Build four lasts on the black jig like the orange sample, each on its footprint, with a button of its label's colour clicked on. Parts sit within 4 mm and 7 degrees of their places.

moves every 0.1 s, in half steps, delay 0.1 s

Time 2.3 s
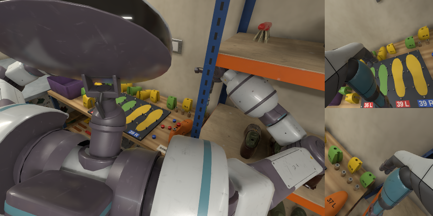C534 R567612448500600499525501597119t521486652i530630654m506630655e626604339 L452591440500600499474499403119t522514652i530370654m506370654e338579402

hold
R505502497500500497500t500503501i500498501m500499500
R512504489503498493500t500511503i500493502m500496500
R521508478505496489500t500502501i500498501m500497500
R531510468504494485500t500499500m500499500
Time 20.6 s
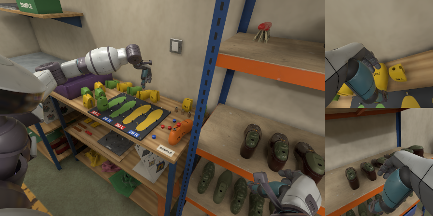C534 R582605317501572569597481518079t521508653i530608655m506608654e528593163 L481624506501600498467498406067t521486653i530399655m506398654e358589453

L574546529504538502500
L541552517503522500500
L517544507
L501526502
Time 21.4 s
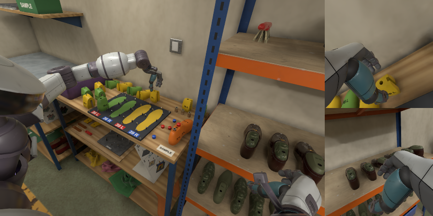C534 R582605317501572570597481518079t521508653i530608655m506608654e528593163 L493634511499600499446499416067t521486653i530398655m506398654e370594455

hold
hold
L500502500
hold
hold
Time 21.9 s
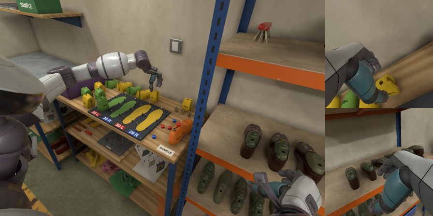C534 R582605317501572570597481518079t521508653i530608655m506608654e528593163 L494634511499600499446499416067t521486653i530398655m506398654e370595455

hold
L500516500
L500536500
L501560502
L501572502t500499500i500501500m500501500
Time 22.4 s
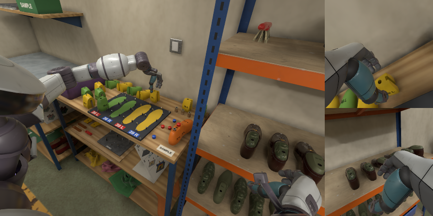C534 R582605317501572570597481518079t521508653i530608655m506608654e528593163 L493637511499600499446499416067t521486653i530398655m506398654e370596454

L500572500
L500556500502500499500
L500536500t500499500i500501500m500501500
L499522498e497498500
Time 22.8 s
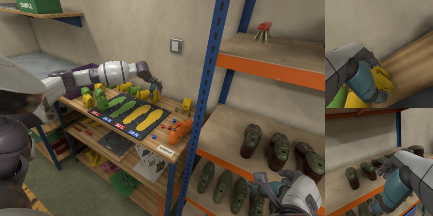C534 R582605317501572570597481518079t521508653i530608655m506608654e528593163 L494651512499600499446499416066t521485653i530399655m506399654e369600454

hold
hold
L500502500
Lt500496500i500504500m500503500
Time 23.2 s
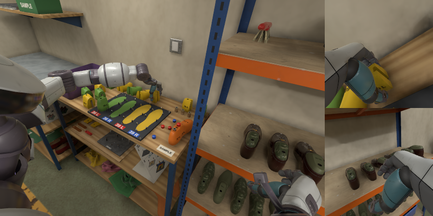C534 R582605317501572570597481518079t521508653i530608655m506608654e528593163 L494653511500600500446500416065t521485653i530400655m506400654e369599454

Lt500495500i500505500m500505500
Lt500495500i500505500m500505500
Lt500496500i500501500m500505500
Lt500496500i500499500m500505500
